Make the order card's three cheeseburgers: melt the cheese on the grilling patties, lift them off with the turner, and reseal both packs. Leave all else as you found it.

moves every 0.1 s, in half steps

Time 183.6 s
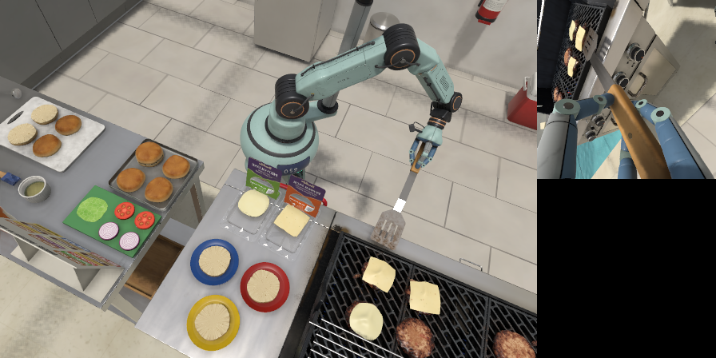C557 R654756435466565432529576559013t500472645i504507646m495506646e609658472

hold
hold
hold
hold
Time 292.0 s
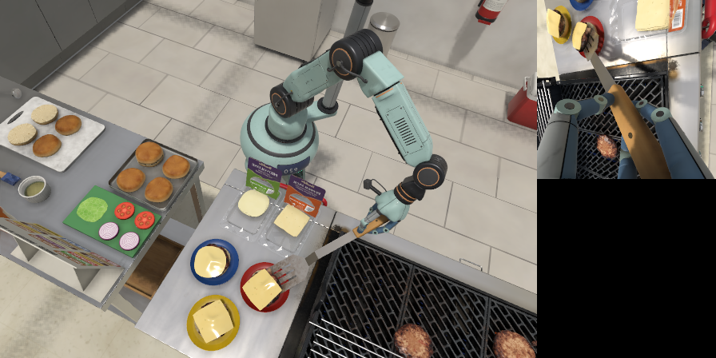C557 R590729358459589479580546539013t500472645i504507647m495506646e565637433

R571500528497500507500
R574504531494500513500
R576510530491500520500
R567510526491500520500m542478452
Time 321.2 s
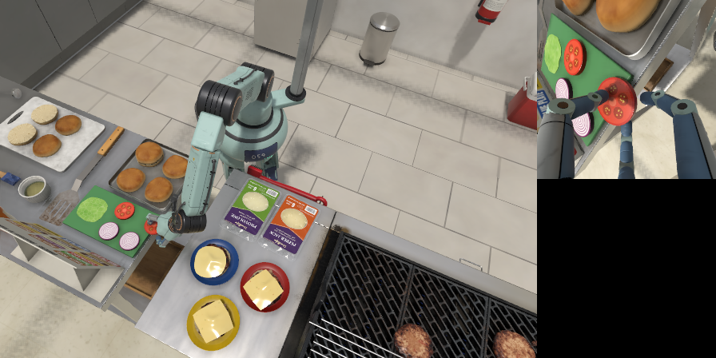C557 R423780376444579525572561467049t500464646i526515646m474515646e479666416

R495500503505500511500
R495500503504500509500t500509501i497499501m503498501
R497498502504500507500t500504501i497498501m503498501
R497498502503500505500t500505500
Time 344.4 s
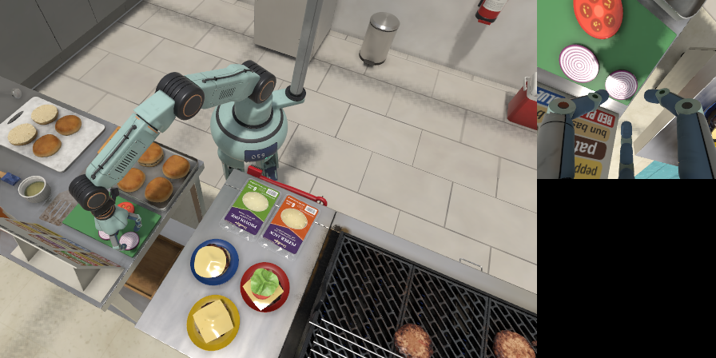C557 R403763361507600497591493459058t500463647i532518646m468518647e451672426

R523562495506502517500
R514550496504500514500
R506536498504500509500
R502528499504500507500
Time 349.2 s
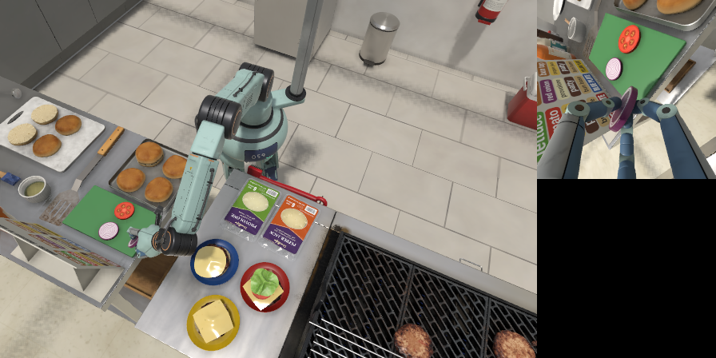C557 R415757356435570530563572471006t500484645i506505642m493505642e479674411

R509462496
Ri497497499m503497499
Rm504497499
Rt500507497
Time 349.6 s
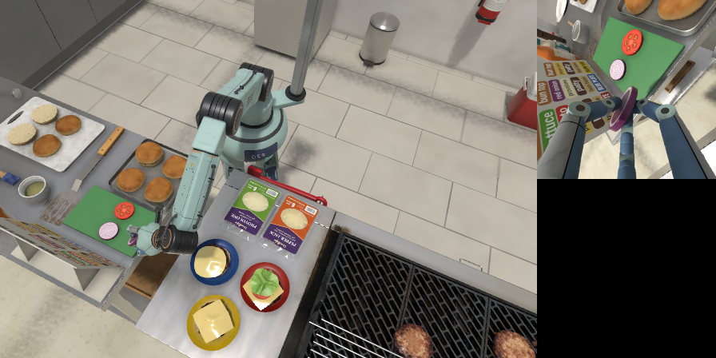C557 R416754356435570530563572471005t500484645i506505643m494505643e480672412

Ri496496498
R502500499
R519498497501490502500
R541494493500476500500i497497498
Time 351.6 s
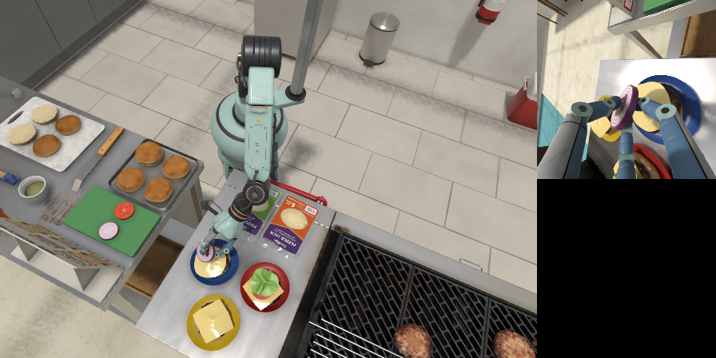C557 R471751345445570455555571544011t500484647i510506646m490506646e505642433

R515552493499490498500
R505556497500496500500
R500544500i501500500m499500500
R501528502502500499500t500499499i504502500m496502500
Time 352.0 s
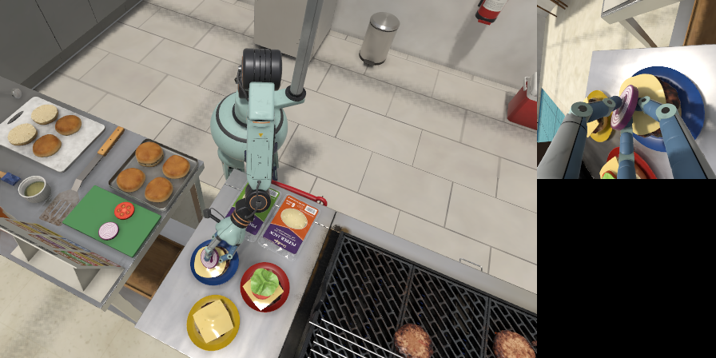C557 R473761345446570454553571546011t500484647i510507646m489507646e506647428

R503514505510500489500t500498500i506503501m494503501
R504508507519502478500t500497500i506503501
R504502507523502473500t500495500i506503500m494503500
R505502504525500472500
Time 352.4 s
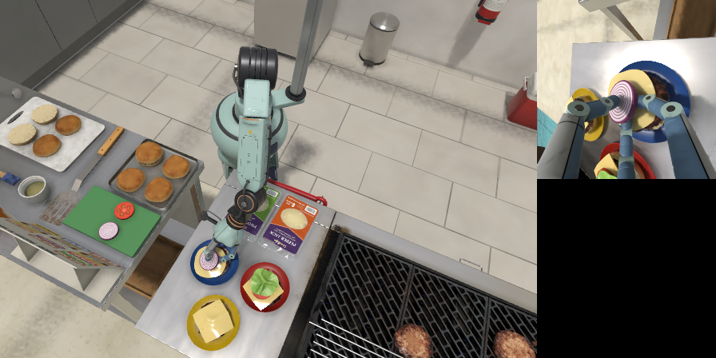C557 R474763346458583465564555554023t500480647i517510647m483510647e503647428

R505500504521498474500t500495500i505503500m495503500
R506500506520498475500t500496500i504502500m496502500
R506502506517500479500t500495500i505503500m495503500
R506504506516500480500t500496500i504502500
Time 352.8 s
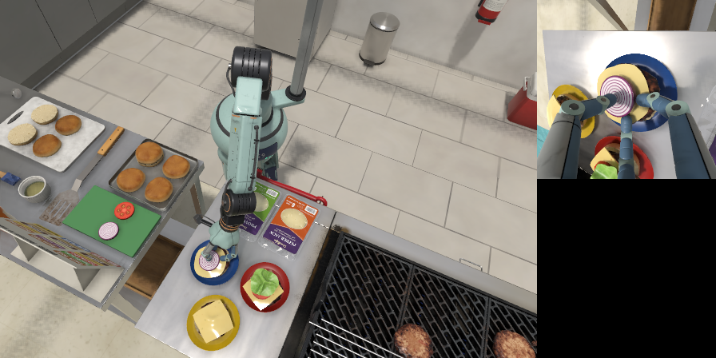C557 R476763348473593477571536561035t500474646i522513646m478513646e500647428

R505502504514500484500t500495500i505503500m495503500
R504500502511500488500i504502500
R504500502506500491500
R501502502502500496500
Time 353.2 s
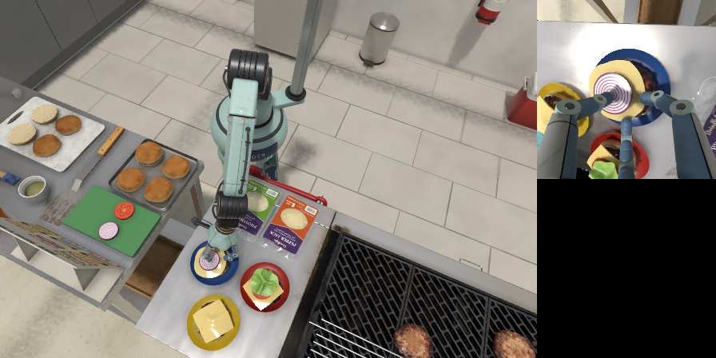C557 R477763348480597483574526563043t500470647i526515647m474515647e498648427

R500500500
hold
R500500500
hold
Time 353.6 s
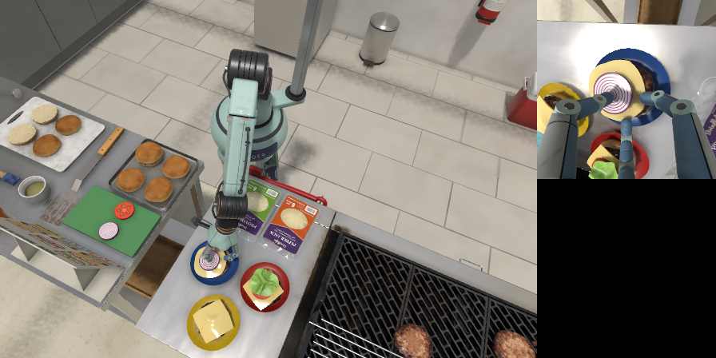C557 R477763348480597483574526563044t500470647i526515647m474515647e497648427

R501484502
R502450503
R498424508500502500500t500489500i509505500m491505500
R488418522502504499500t500477500i520511500m480511500
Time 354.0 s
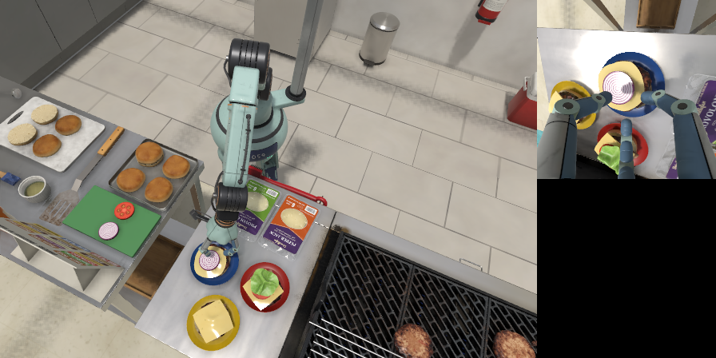C557 R476752350480597483574526562053t500465647i530517647m470517647e498644431

R470436538502512496500t500470500i526515500m474515500
R449470557503522493500
R435498569502530492500
R429512575503532491500
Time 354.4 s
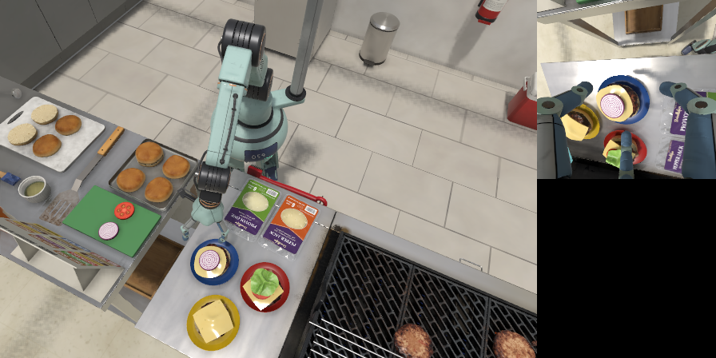C557 R465746362483598487585521548105t500439647i552530647m448530647e494637440

R429516575503530491500
R429518575503530491500
R429516575502530492500
R431516574503530493500
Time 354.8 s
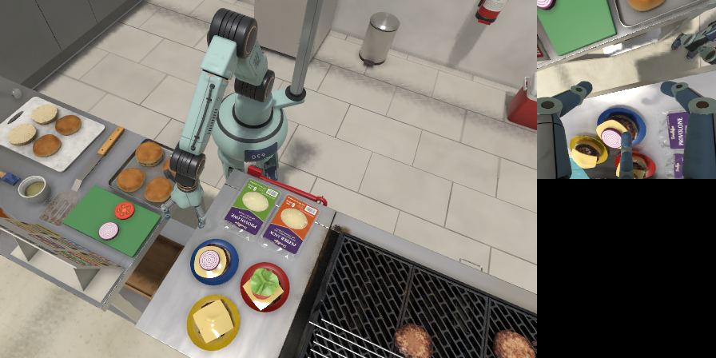C557 R449750379487599492595514528106t500439647i553531647m447530647e488635446

R429516575505530492500
R428516576503530491500
R429516575503530491500
R430516576505530492500
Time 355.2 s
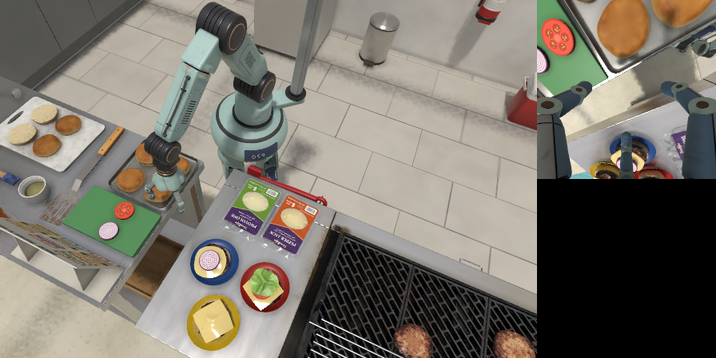C557 R434753395493600497600507506106t500439647i553531647m447530647e480634450

R429516575503530493500
R429516575503530493500
R437514567503526493500
R452512550504520495500
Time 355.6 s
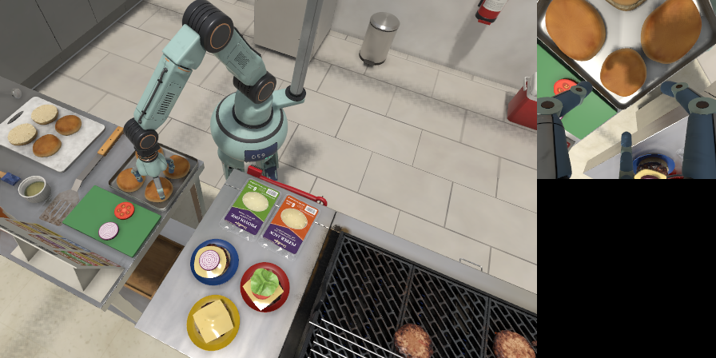C557 R420757410499600499599501486106t500439647i553531647m447530647e471636453

R469508532502512496500
R485504514502506499500
R496500505
hold
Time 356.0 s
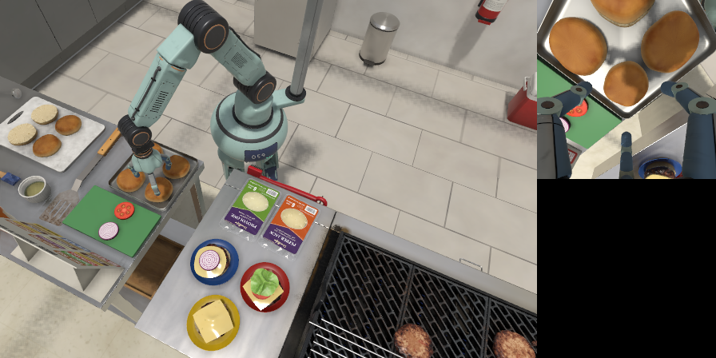C557 R417757413500600500598500481106t500439647i553531647m447530647e468637454

hold
R498528501
R498554504
R498564504
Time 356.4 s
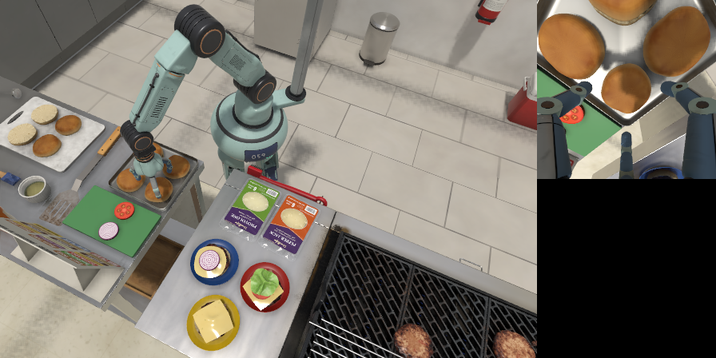C557 R416765414500600500598500482106t500439647i553531647m447530647e465639452

R498560504
R499554503
R501550502
R502538499
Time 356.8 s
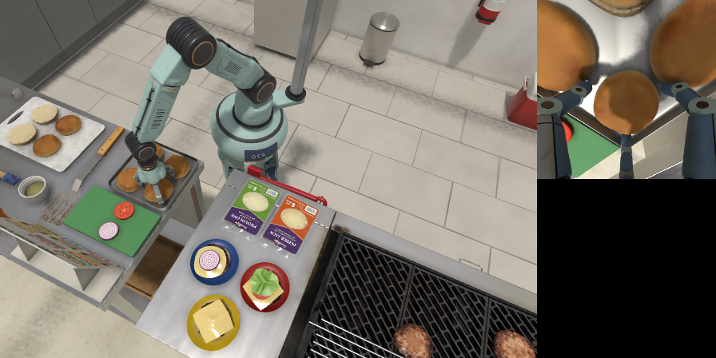C557 R416776414500600501598500481106t500439647i553531647m447530647e460644447

R500526500
R500514500
hold
R500510500500500500500
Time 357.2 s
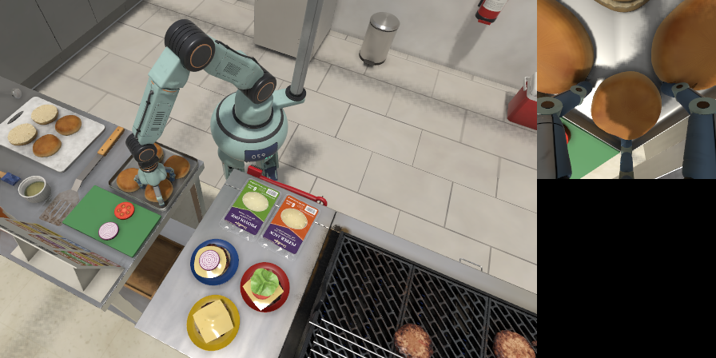C557 R416778414500600500598500482107t500439647i553531646m447531646e459646446

hold
hold
R501504502m499500501
R500500500t500508500i494496501m506496501
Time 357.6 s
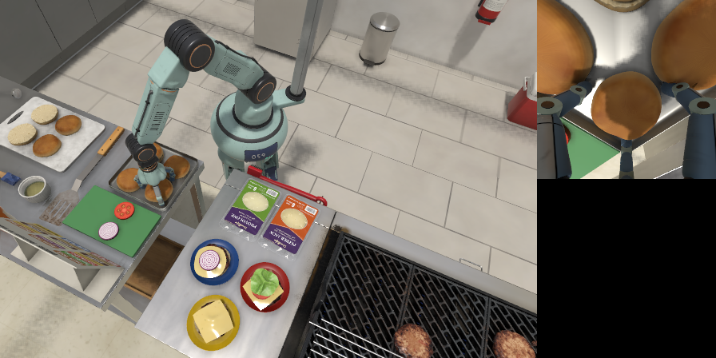C557 R416778414501600500598499481107t500439647i553531646m447531646e458646446

R500498500i490493500m511494500
Rt500502500i498499500m502499500
Rt500501500i499499500m502499500
R500500500t500501500i499500500
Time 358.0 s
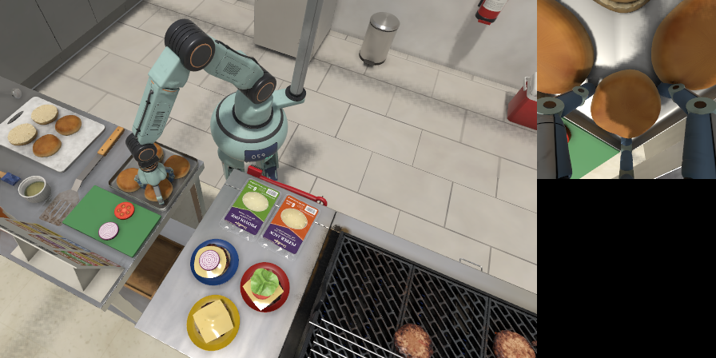C557 R416778414500600500598500482097t500443647i549528647m451528647e459646446

Rm502499500
Rt500502500
Rt500502500i498499500m503498500
Ri498499500
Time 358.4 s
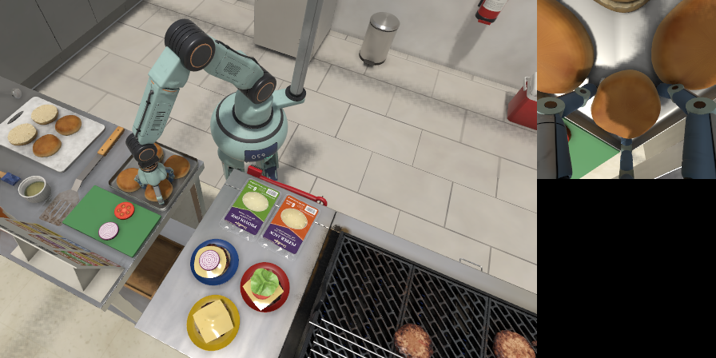C557 R416778414500600500598500482094t500445647i548528647m452528647e459645446

Rt500502500
R500490500t500502500i497498500
R500458500m503499500
R501426497t500502500
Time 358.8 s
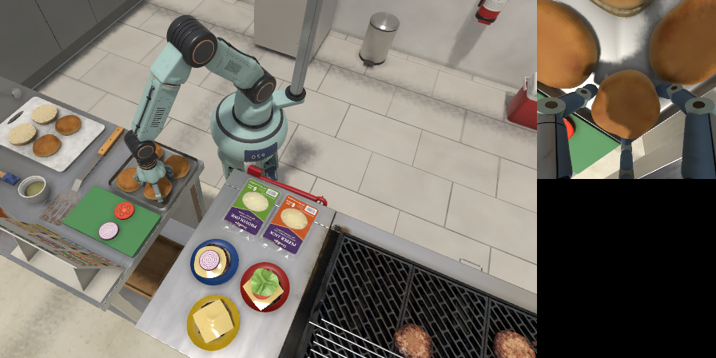C557 R416772414500600500598500481091t500446647i546527647m453527647e461643448

R507408488t500503500m503499500
R516410473500502500500i497499500
R529434445497506499500t500503500i497498500m503498500
R539462420493510500500
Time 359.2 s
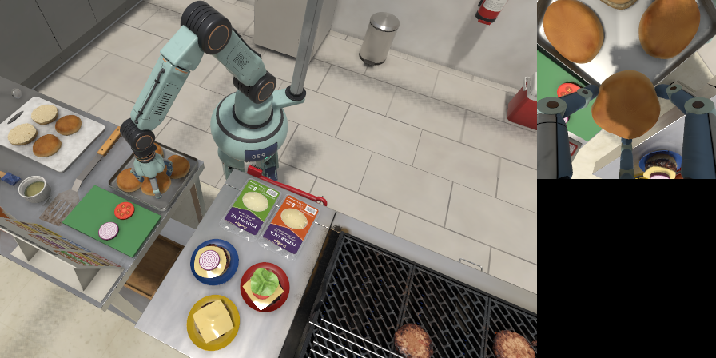C557 R421755405500600498598500478088t500448647i545526647m455527647e470637453

R545484408492512498500t500503500i497498500
R547494407492512498500i497498500m503498500
R546496406490512499500i497498500
R545496408490510499500t500503500i497498500
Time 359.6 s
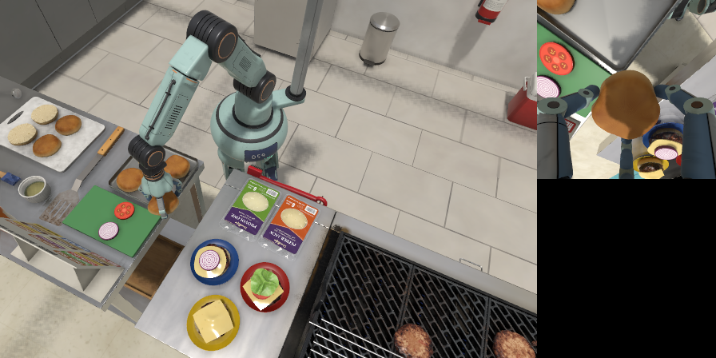C557 R430753388500600493596498471086t500450647i544525647m456526647e474638446

R547496407492510498500i497498500m503498500
R547496407492510498500i497498500
R546496406490512499500t500503500i496498500m503498500
R547496407490512499500
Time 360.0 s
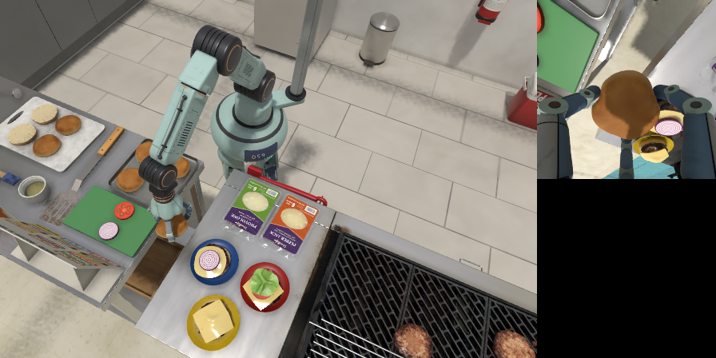C557 R442752365499599487592496462083t500451647i543525647m457525647e478642438

R547496407489510498500m503498500
R547496407489510498500
R547496407490510499500
R549496406492512498500m502499500
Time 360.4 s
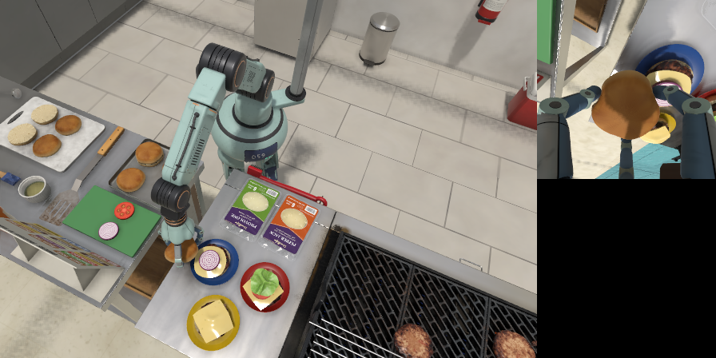C557 R452752344499598480589492455081t500452647i542524647m458524647e481648430

R547496407492512498500i498499500
R546496406490510499500m501500500
R545496408490510499500i499499500
R548496405490512499500
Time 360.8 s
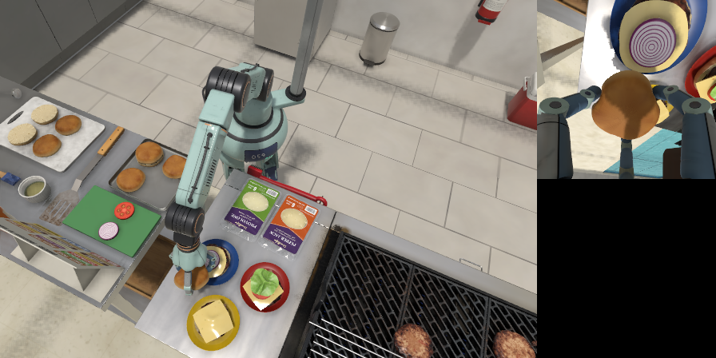C557 R463751324498597475585489449081t500452647i542524647m458525647e485658420

R548496405490512499500
R548498405490510499500
R547504407490510499500i499500500
R539516420490510499500t500501500
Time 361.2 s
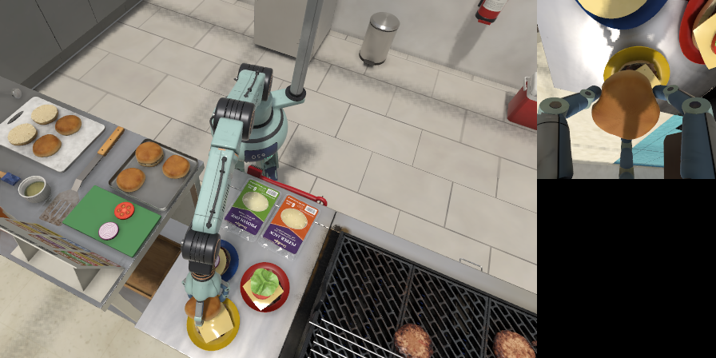C557 R473751304496595470580485443081t500452647i543524647m458525647e489674409

R525536450
R507548481
R501546497
R500538500m500499500
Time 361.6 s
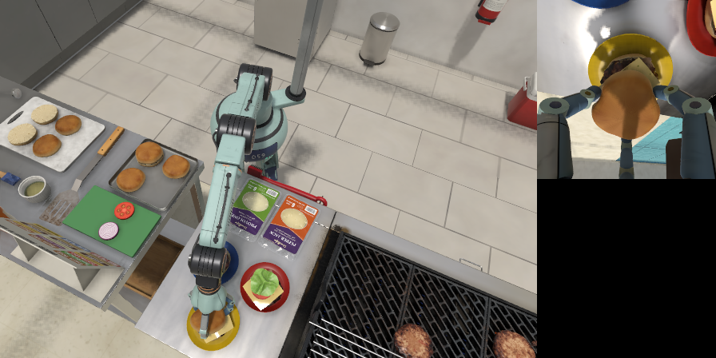C557 R475761300496595468580484442082t500452647i543525647m458525647e490684404

Rt500496500i503502500m497502500
R500504500t500489500i509505500m491505500
Rt500486500i511506500m489507500
Ri509505499m490506499
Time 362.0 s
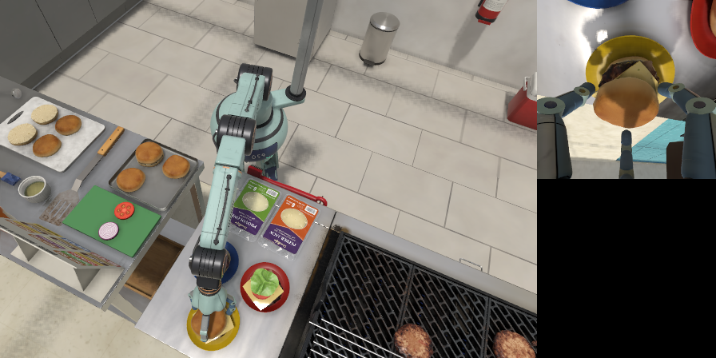C557 R475762300496595468580484442103t500440647i551529647m449530647e490685404

Rm495503499
hold
Ri501501500
hold
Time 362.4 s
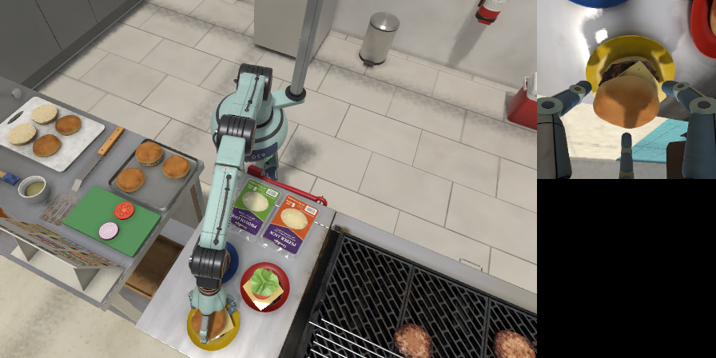C557 R475762300496595468580484442110t500437647i555532646m446532646e490684404

hold
hold
hold
R499464503
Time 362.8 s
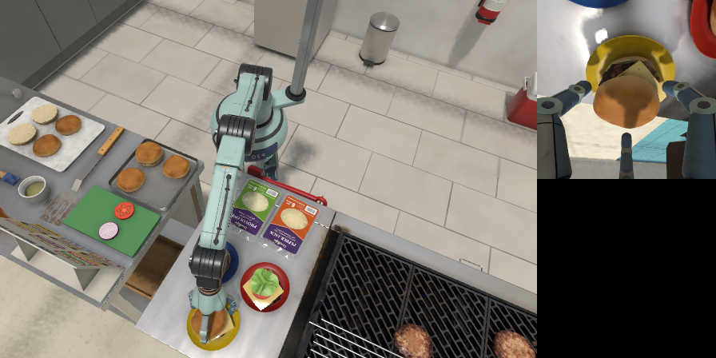C557 R475762300496595468580484442110t500437647i555532646m446532646e490684404

R498428508t500501499i499499500m502499500
R496414527t500505500i494496501m507496501
R489422545503500501500t500501499i498499500m501499500
R479450571506500498500
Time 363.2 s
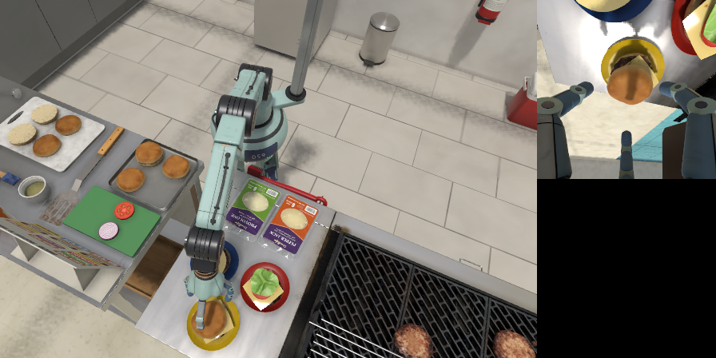C557 R474746305496595468580484442103t500440647i552530647m449529647e490672410

R471484591509500499500t500498500
R466504598509500499500
R467510600509500499500i501500500
R467510600509500499500
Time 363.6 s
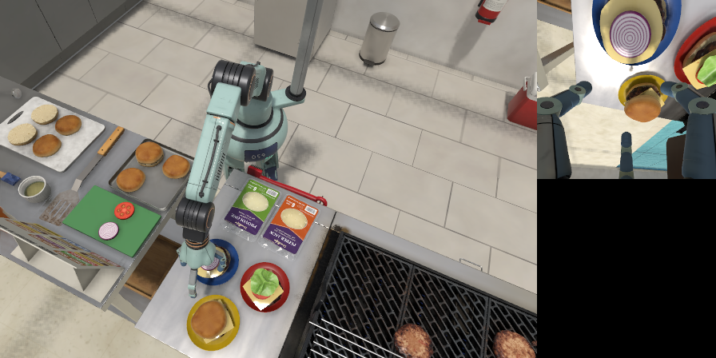C557 R466745328496596473579487441106t500438647i553531647m447530646e488654422

R466510598509500499500
R466512598509502499500
R467512600509502499500
R469510599509500499500
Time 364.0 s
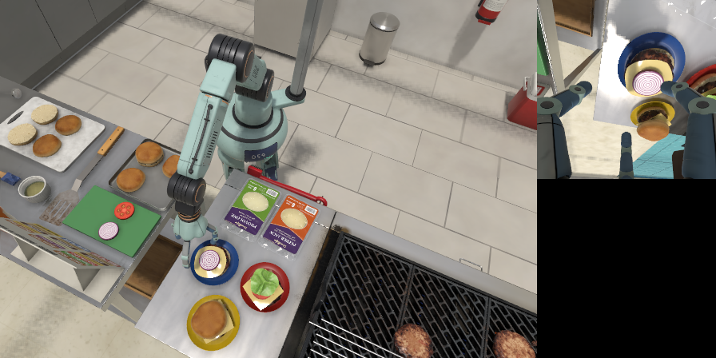C557 R459748350497598478579489440107t500438647i553530647m447530646e487644433

R466510598509500499500
R466510598509500499500
R468510597509500499500
R466510598509500499500
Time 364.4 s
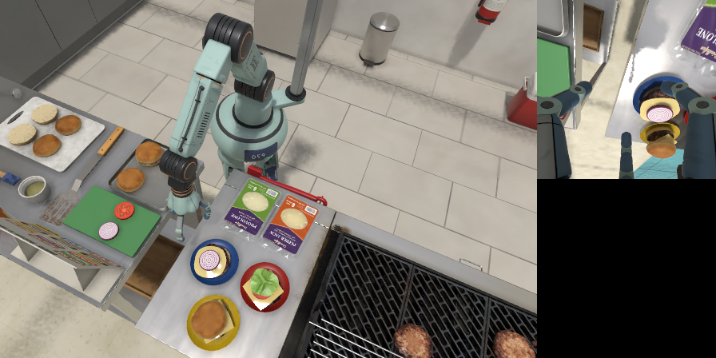C557 R452749368498598483579491439107t500438647i553530647m447530646e485637443

R466510598509500499500
R466510598507500500500
R468512597507500500500
R467512600509502499500
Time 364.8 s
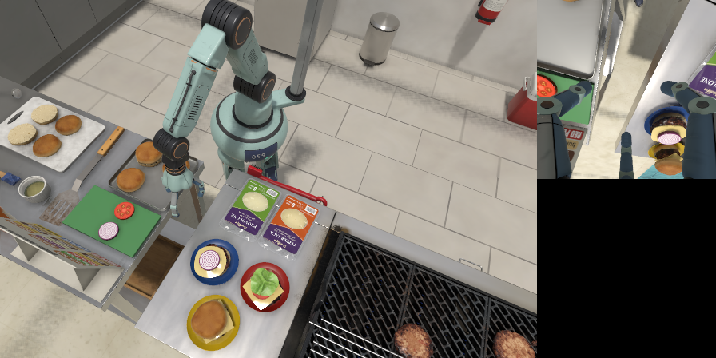C557 R444752393498599488579494439107t500438647i553530647m447530646e483632452

R466510598509502499500
R467510596509500499500
R468510597509500499500
R468510597509500499500
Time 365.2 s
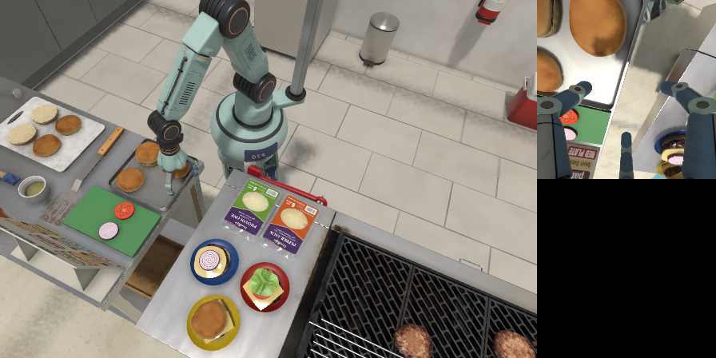C557 R437754414499600493579496438107t500438647i553530647m447530646e481629460

R466510598509500499500
R467512596509500499500
R467510593507500500500
R475508571507500500500
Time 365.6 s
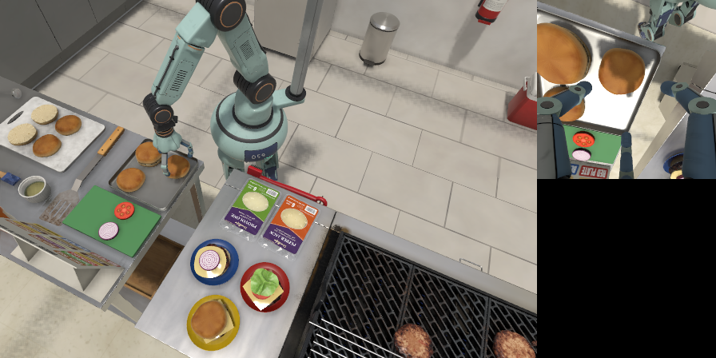C557 R429756435500600498579499438107t500438647i553530647m447530646e479628466

R484504546
R491502523
R497502509
hold
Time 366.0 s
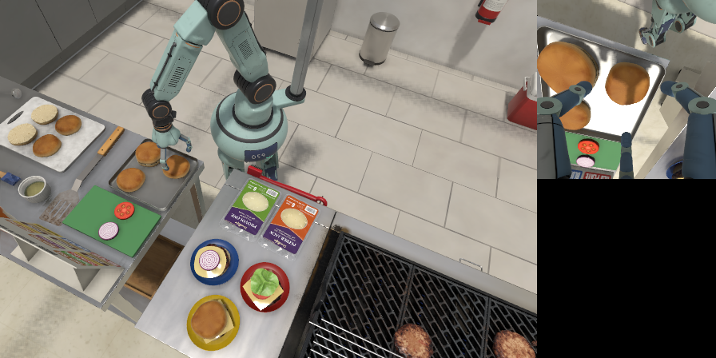C557 R428757439500600500579500438107t500438647i553530647m447530646e477628468

R500500500
hold
hold
R501536502
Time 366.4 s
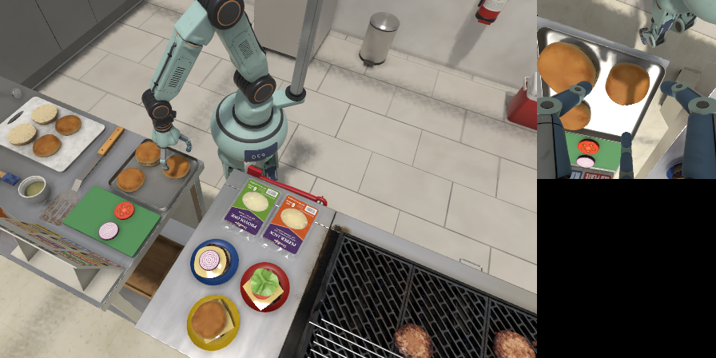C557 R428758439500600500579500438107t500438647i553530647m447530646e477628468

R504568502
R503572501
R502562499
R500552500
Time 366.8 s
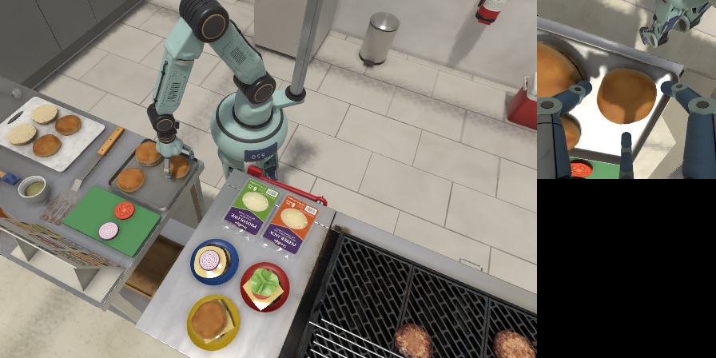C557 R428773440500600500579500438107t500438647i553530647m447530646e468633461

R501544502
R500526500
R500510500
hold
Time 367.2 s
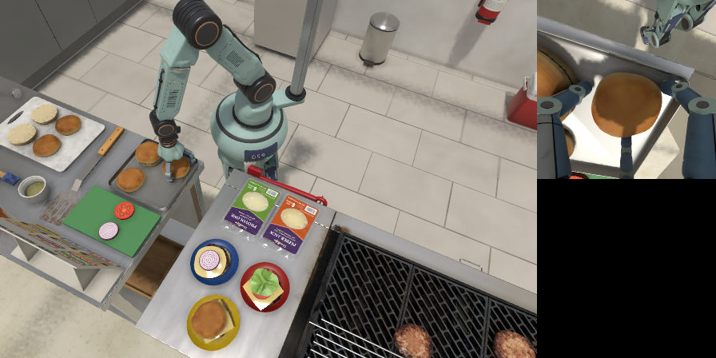C557 R429777440500600500579500438107t500438647i553530647m447530646e464637458

Rt500507500i495497500m506497500
Rt500513500i489494500m511494500
Rt500505500i499500500m502499500
Ri498499500m502499500
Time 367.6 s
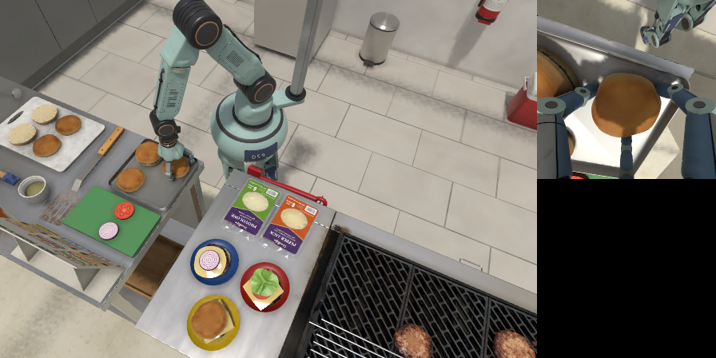C557 R428777440500600500579500438094t500446647i549528647m452528646e464637458

Rt500499500i499500500m502499500
hold
Ri497498500
Rt500502500i497498500m503498500
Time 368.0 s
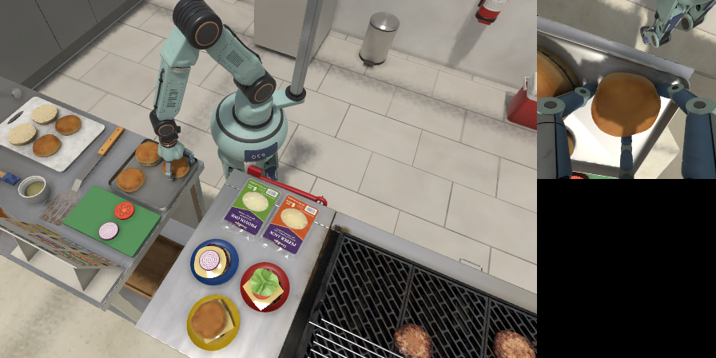C557 R428777440500600500579500438093t500445647i548527647m453527646e464637458

Rt500503500i497498500m503498500
R500494500
R500462500i497499500m503498500
R500426500t500502500m503498500
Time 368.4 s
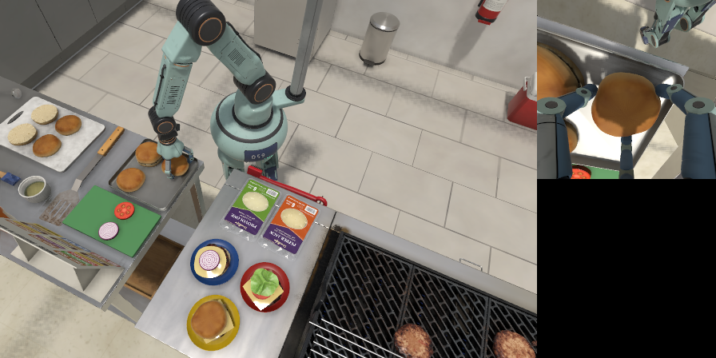C557 R428772440500600500579500438090t500447647i546526647m455526646e466635460

R504404495t500502500i497499500
R512400485m503498500
R530420462t500503500i497498500m503498500
R544444436502500499500
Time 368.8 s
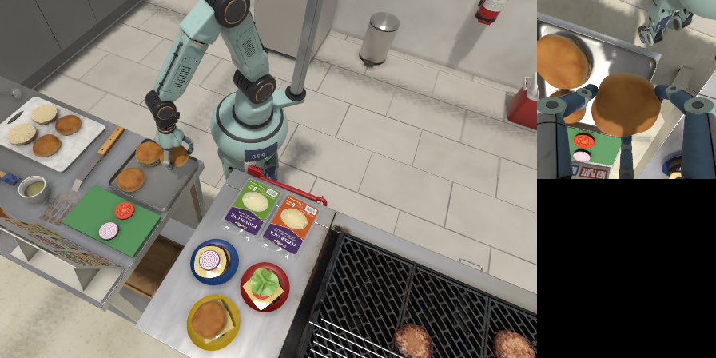C557 R433753434499600500579500438088t500448647i545526647m456525646e481627468

R555470419m503498500
R562488412t500503500i497498500m503498500
R563496409
R563498409m503498500
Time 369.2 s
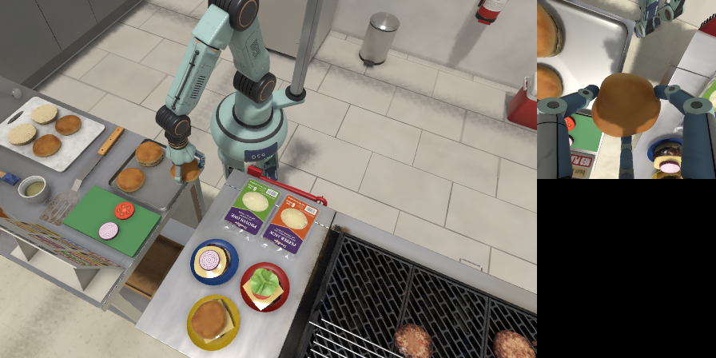C557 R446750415499600501579501438085t500449647i544525647m457525647e487627464

R564498408t500503500m504498500
R564498408i497498500
R563498409
R564498408
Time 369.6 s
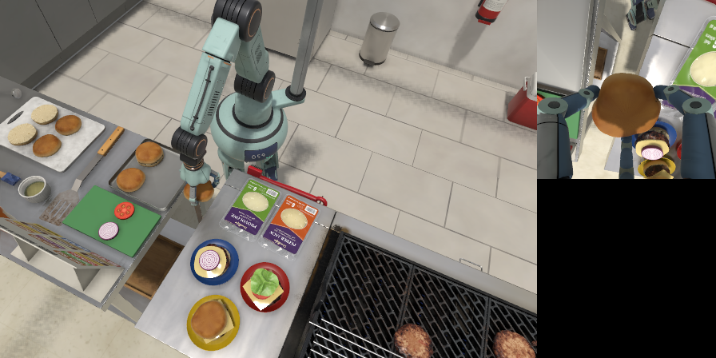C557 R460749396500600501579501438083t500450647i543525647m458524647e490629456

R563498409t500503500m503498500
R563498409i497499500
R563498409497500499500
R563496409
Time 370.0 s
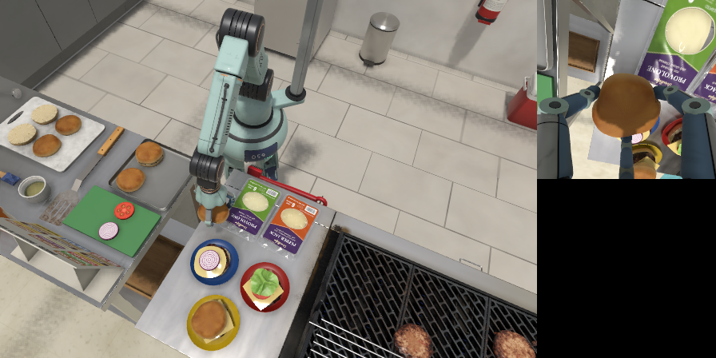C557 R472748379500600501579501438081t500451647i542524647m459524647e493634446

R563496409
R561498410i499499500
R563498409
R562496412
